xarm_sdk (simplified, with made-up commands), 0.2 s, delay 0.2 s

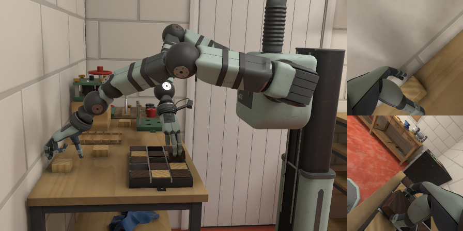R 355 30 62, -11 0 -99, -1 100 0, 47, tips 13 8 105, 20 68 105, 5 68 105, -9 36 47. L 693 35 48, 1 -18 -98, -100 -1 -1, 78, tips 12 6 104, 20 -84 106, 5 -84 105, -9 -34 55. Base. Camera 489 1058 404, -12 -97 -22, -99 11 3
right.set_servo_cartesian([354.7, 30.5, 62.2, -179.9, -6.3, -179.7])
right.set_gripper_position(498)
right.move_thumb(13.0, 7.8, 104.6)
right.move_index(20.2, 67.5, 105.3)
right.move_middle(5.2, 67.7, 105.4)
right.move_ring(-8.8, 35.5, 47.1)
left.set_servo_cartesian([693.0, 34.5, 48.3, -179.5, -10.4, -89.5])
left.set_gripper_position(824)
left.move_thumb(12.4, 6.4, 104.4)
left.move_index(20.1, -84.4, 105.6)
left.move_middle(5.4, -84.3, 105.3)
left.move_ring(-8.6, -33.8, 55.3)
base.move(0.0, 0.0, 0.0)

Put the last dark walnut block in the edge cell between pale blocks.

right.set_servo_cartesian([356.1, 34.0, 56.3, -180.5, -6.2, -179.6])
right.set_gripper_position(340)
right.move_thumb(13.8, 22.7, 103.1)
right.move_index(19.6, 60.2, 104.5)
right.move_middle(5.0, 61.0, 103.7)
right.move_ring(-8.7, 35.2, 47.8)
left.set_servo_cartesian([694.0, 36.8, 32.7, -179.5, -9.9, -89.5])
left.set_gripper_position(823)
left.move_thumb(12.3, 6.6, 104.9)
left.move_index(20.1, -83.7, 105.6)
left.move_middle(5.3, -83.7, 105.5)
left.move_ring(-8.6, -33.8, 55.4)
base.move(0.1, 0.1, 0.0)
